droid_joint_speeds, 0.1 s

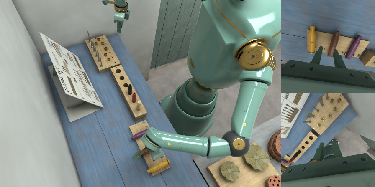R joints 73 47 -62 101 118 -127 -68, 498 -263 1016, 6 -2 -100, -34 -94 -1, 26. L joints 49 56 -56 85 104 -103 -113, 451 389 850, -10 -5 -99, 21 -98 3, 35. Torso joints 361. Base. Camera 621 643 1814, -16 -50 -85, -98 21 6

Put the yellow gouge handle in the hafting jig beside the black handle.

[0.00, 0.00, 0.00, 0.00, 0.00, 0.00, 0.00, 0.76, 0.25, -0.30, -0.05, -1.20, 0.43, -0.57, -0.52, 0.68, 0.000, 0.000, 0.000, 0.00]
